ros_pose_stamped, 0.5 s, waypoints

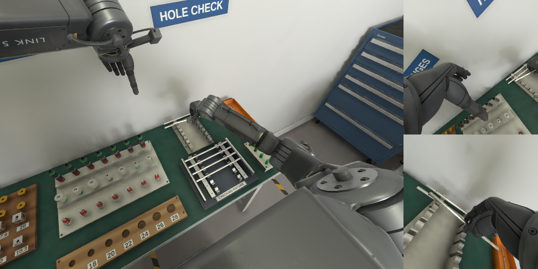R 624 -277 895, 16 0 -99, 98 -9 16, 4, tips 13 31 104, 20 47 106, 5 47 106, -8 34 53, -18 33 48. L 562 -65 1198, 0 0 -100, -100 0 0, 81, tips 13 10 103, 18 -89 104, 3 -90 105, -11 -90 102, -24 -88 86. Base. Head -29 52. Camera 121 -38 1476, 54 -30 -79, -48 -88 0
right_pose: {position: {x: 0.6241, y: -0.2770, z: 0.8952}, orientation: {x: 0.736, y: 0.673, z: 0.059, w: 0.056}}
right_gripper: {position: 0.0036}
right_thumb: {thumb_x: 0.0127, thumb_y: 0.0308, thumb_z: 0.1044}
right_index: {index_x: 0.0202, index_y: 0.0473, index_z: 0.1056}
right_middle: {middle_x: 0.0049, middle_y: 0.0468, middle_z: 0.1056}
right_ring: {ring_x: -0.0085, ring_y: 0.0338, ring_z: 0.0531}
right_little: {little_x: -0.0176, little_y: 0.0328, little_z: 0.0479}
left_pose: {position: {x: 0.5620, y: -0.0648, z: 1.1976}, orientation: {x: 0.707, y: -0.707, z: -0.001, w: 0.000}}
left_gripper: {position: 0.0806}
left_thumb: {thumb_x: 0.0127, thumb_y: 0.0103, thumb_z: 0.1033}
left_index: {index_x: 0.0177, index_y: -0.0890, index_z: 0.1042}
left_middle: {middle_x: 0.0033, middle_y: -0.0895, middle_z: 0.1052}
left_ring: {ring_x: -0.0105, ring_y: -0.0901, ring_z: 0.1021}
left_little: {little_x: -0.0237, little_y: -0.0879, little_z: 0.0857}
base: {forward: 0.0000, left: 0.0000, turn_left: 0.000}
head: {pan: -0.499, tilt: 0.901}

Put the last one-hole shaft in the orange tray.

right_pose: {position: {x: 0.5993, y: -0.3691, z: 0.9016}, orientation: {x: 0.906, y: 0.419, z: 0.038, w: 0.054}}
right_gripper: {position: 0.0000}
right_thumb: {thumb_x: 0.0128, thumb_y: 0.0343, thumb_z: 0.1034}
right_index: {index_x: 0.0199, index_y: 0.0457, index_z: 0.1051}
right_middle: {middle_x: 0.0047, middle_y: 0.0445, middle_z: 0.1046}
right_ring: {ring_x: -0.0086, ring_y: 0.0339, ring_z: 0.0532}
right_little: {little_x: -0.0172, little_y: 0.0328, little_z: 0.0478}
left_pose: {position: {x: 0.5620, y: -0.0646, z: 1.1975}, orientation: {x: 0.707, y: -0.707, z: -0.002, w: 0.000}}
base: {forward: -0.0001, left: -0.0001, turn_left: 0.000}
